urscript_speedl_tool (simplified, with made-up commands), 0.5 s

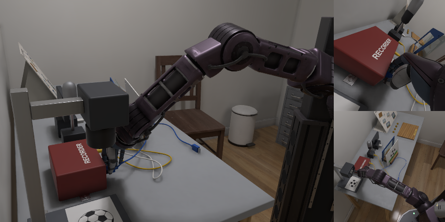R -140 398 619, -15 99 -6, -46 -1 89, 16, tips 11 27 103, 16 55 106, 3 55 105, -11 47 102, -24 48 92. Base. Camera 445, 1 35 94, 100 -4 0

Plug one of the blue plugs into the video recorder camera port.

speedl(in_tool([0.006, 0.000, 0.000, 0.00, 0.00, 0.00]), a=5)
rq_move(253)
set_thumb([0.000, 0.000, 0.000])
set_index([0.000, 0.000, 0.000])
set_middle([0.000, 0.000, 0.000])
set_ring([0.000, 0.000, 0.000])
set_little([0.000, 0.000, 0.000])
set_base([0.000, 0.000, 0.000])
